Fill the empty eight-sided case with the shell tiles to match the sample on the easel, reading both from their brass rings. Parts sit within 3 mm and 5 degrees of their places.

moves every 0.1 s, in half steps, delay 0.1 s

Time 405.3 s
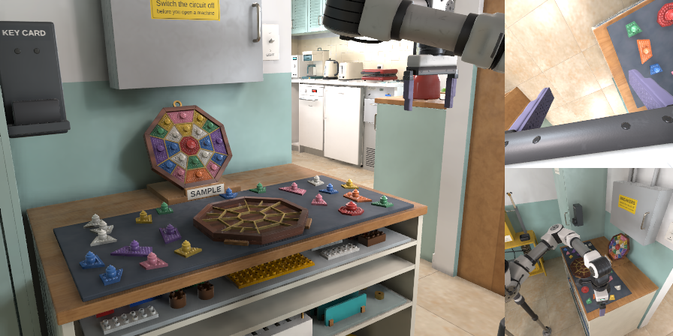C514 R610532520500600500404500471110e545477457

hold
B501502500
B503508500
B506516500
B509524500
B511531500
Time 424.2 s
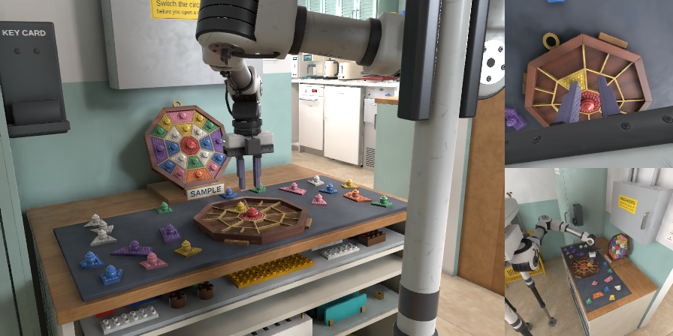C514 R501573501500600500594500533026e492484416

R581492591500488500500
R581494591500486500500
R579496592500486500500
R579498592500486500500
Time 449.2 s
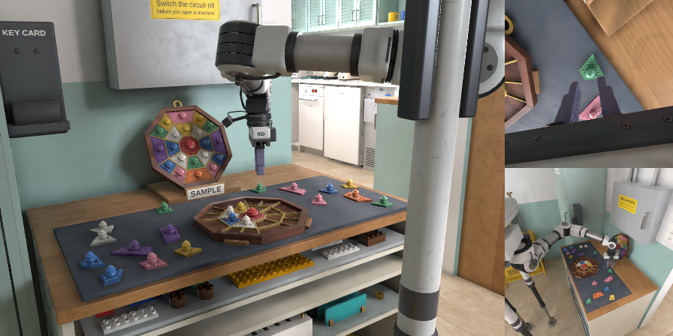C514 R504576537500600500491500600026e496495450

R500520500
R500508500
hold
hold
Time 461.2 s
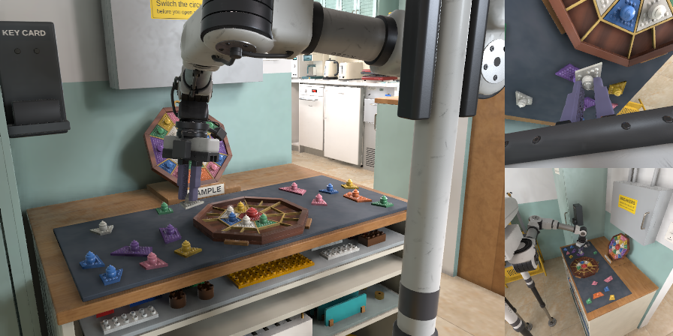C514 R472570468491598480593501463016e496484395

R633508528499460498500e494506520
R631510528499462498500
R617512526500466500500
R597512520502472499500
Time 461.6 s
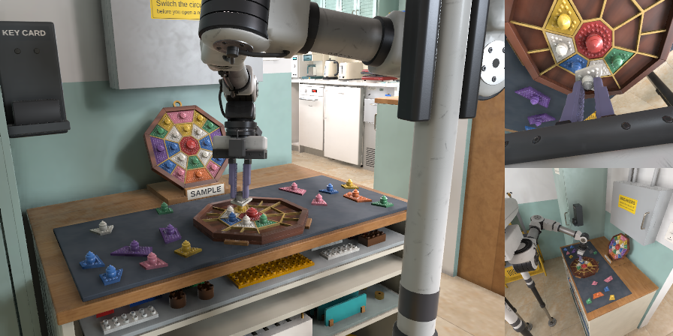C514 R498572473496598479599501489016e494484401

R565518512501480497500
R538526507499490498500
R515532504500496500500
R505532502
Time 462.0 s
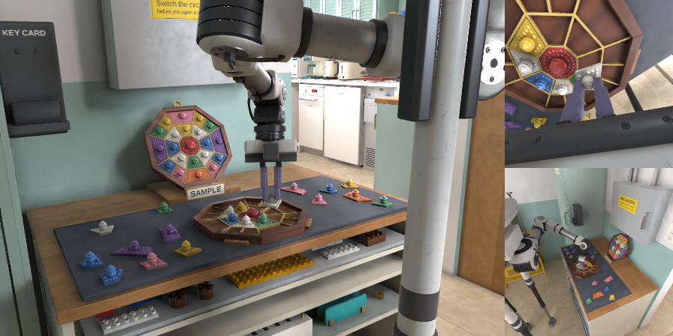C514 R510577475499598479600501501016e493487405

R500520500
hold
hold
hold
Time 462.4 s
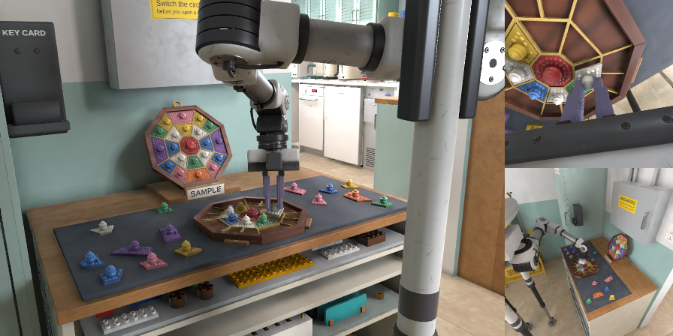C514 R510579475499598479600501501016e493489405

R498506501
R498514501499500498500
R498518501
R498516501
R500510500
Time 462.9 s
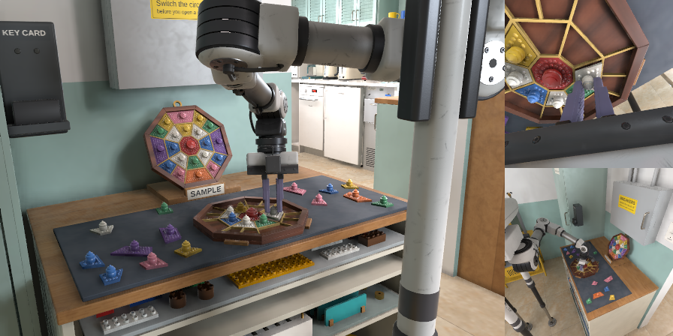C514 R510582475500598479600500501016e492490406

hold
hold
hold
R500502500
R500504500500500500510
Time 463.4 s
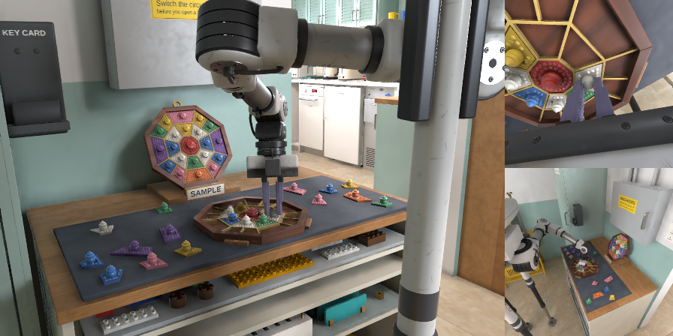C514 R510583475500598479600500501016e492491406

hold
hold
hold
hold
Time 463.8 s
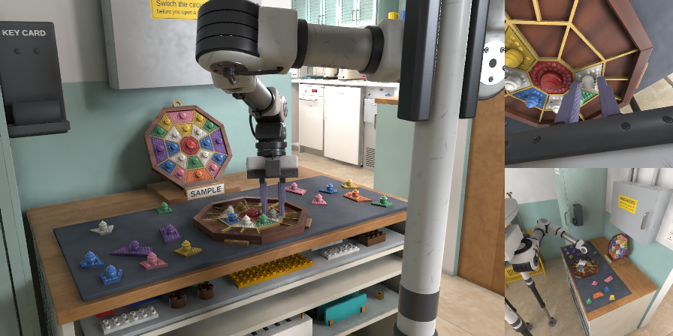C514 R510583475500598479600500501026e492491406

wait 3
R500482500
R499464498
R494454496
R482458490503500501500
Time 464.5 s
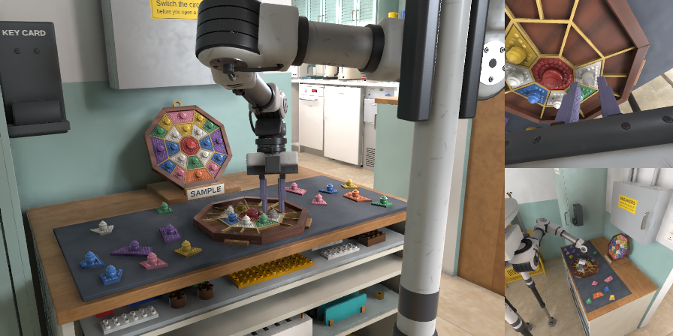C514 R510579475500598479600500501026e493487405

R460470479504502500500e511488456
R435482468509504500500
R413490458513506499500
R398492449515506500500
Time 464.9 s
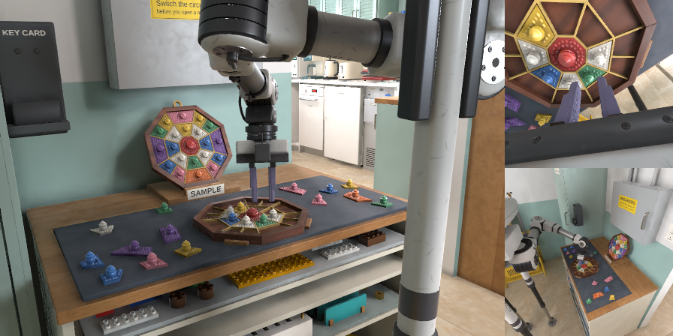C514 R500573471500599483600500499026e496486393

R392492446515506500500
R391492444515506500500
R390494446515508500500
R390496446516508502500
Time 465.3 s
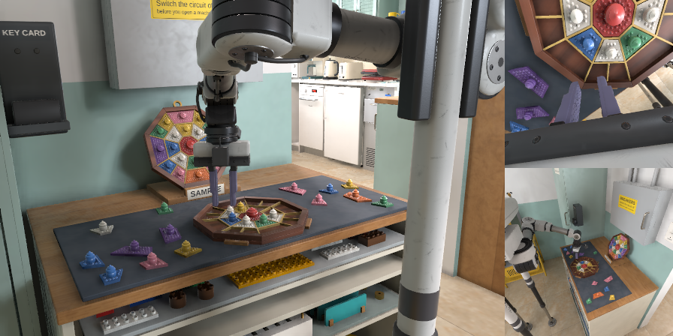C514 R476572458500600495600500494026e502487378

R393500447516506502500
R392502446515506500500
R390504446515508500500
R390506446515508500500
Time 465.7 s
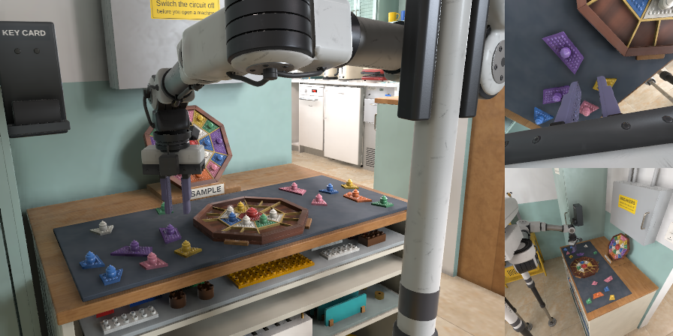C514 R456572449501600505599500490026e504493372

R392508446515506500500
R395508447515506500500
R406508452513506499500
R421508461511506500500
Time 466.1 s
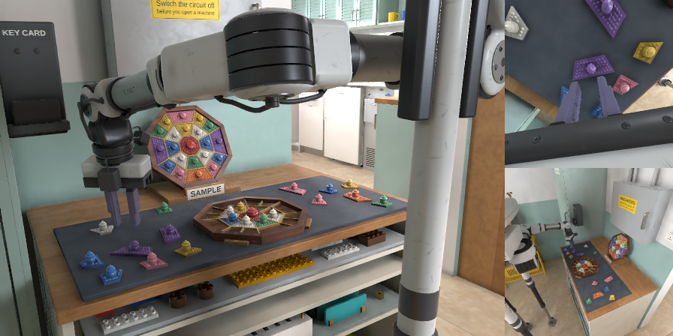C514 R434573438502599516599500485026e503501374

R447508476507504501500
R470508487504502500500
R488516497
R496526500
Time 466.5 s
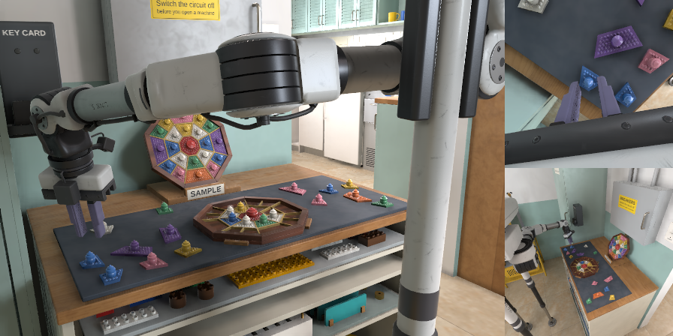C514 R425575433504598520598500482026e501504378

R500520500
R500508500
hold
hold
